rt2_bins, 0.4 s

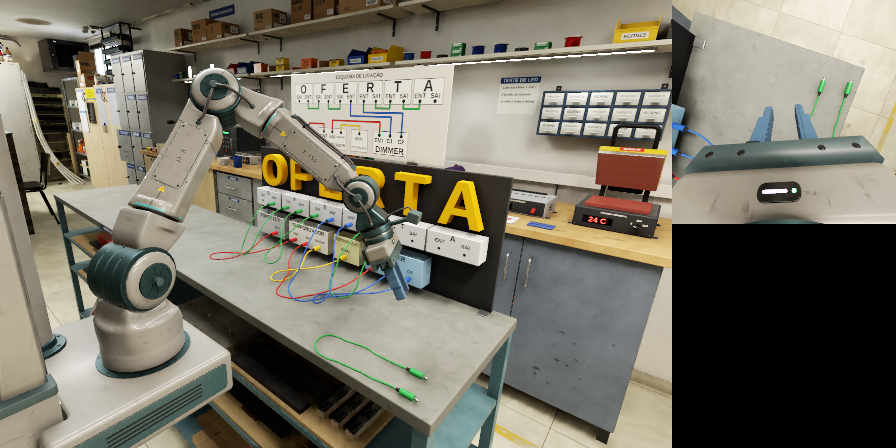R 467 -326 997, 17 -40 -90, -93 -38 -1, 30. Base. Camera -177 -680 1363, 73 61 -29, 65 -76 2

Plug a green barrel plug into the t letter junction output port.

0 87 89 89 128 127 67 184 128 128 128
